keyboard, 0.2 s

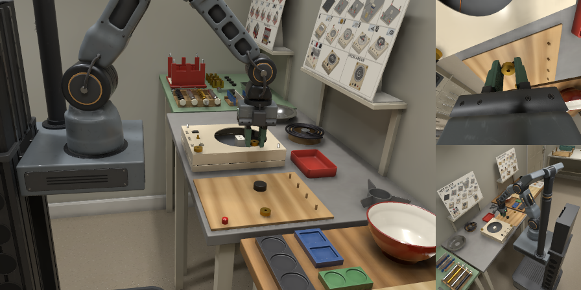R 114 391 947, 0 100 0, 100 0 5, 24. Base. Camera 501, 2 40 92, 100 -5 0

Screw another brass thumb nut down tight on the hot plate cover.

> d18 f1 w18 q21 x24
